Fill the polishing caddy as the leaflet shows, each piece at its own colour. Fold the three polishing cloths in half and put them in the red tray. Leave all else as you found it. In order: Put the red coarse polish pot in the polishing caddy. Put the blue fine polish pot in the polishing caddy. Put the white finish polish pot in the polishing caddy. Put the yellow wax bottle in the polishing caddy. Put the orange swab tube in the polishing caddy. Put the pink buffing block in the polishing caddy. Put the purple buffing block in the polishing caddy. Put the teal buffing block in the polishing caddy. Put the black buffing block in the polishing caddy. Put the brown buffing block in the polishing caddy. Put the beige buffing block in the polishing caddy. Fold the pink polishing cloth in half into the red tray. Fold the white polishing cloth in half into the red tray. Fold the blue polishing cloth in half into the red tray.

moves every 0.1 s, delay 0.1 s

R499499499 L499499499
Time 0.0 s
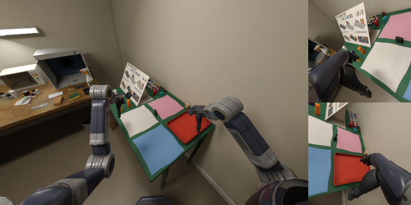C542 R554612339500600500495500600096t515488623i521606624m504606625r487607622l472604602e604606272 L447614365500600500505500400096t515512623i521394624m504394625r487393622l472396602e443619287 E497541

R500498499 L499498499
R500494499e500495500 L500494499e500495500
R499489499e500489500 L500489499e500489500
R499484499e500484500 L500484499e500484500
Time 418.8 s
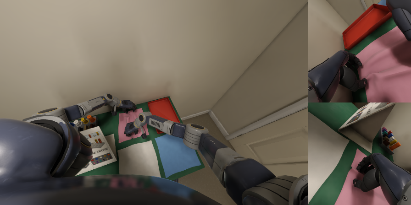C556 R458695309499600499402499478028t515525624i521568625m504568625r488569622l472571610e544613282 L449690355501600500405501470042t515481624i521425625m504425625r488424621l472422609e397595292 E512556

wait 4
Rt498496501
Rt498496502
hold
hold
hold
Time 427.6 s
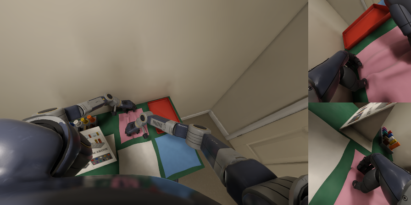C556 R461695309500600500402500478038t515521624i521573625m504573625r488574622l472576609e547614281 L449690355501600500405501469042t515481624i521425625m504425625r488424621l472422609e397595292 E512556

R500502499
R501502499
hold
hold
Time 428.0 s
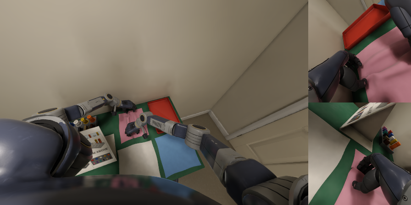C556 R460695310500600500402500478039t515520624i521573625m504573625r488574622l472576609e546614282 L449690355501600500405501469042t515481624i521425625m504425625r488424621l472422609e397595292 E512556

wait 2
R502501499t500506500i500498500m500499500r500494500l500494500
Rt501520496i500491498m500495499
Rt503532490i499484496m500492498
Rt503534489i499484496m500491498r500497500l500497500
Rt502523491i500486497m500491498r500496500l500496500
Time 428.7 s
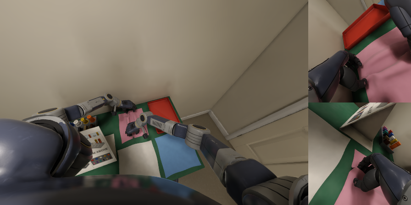C556 R460695310500600500402500478017t516535621i521565623m504569624r488568622l472571609e546614281 L449690355501600500405501470042t515481624i521425625m504425625r488424621l472422609e397595292 E512556

R501501498t500507498i500493499m500494499r500495500l500494500
Rt499499502i500495500m500498501r500494500l500494500
Rt499496502i500497500r500495500l500494500
R501502499t499494503i500498500r500495500
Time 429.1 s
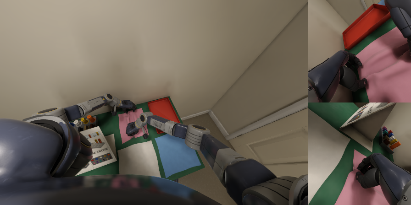C556 R460695310499600500402499478000t517546619i521560624m504562623r488562622l472564609e546614281 L449690355501600500405501469042t515481624i521425625m504425625r488424621l472422609e397595292 E512556

Rt499493503i500499500m500500501l500497500
Rt499494503i500500501r500499500
Rt499492502i500503501m500502501r500503500l500503500
Rt499490502i500506501m500505501r500507500l500507500
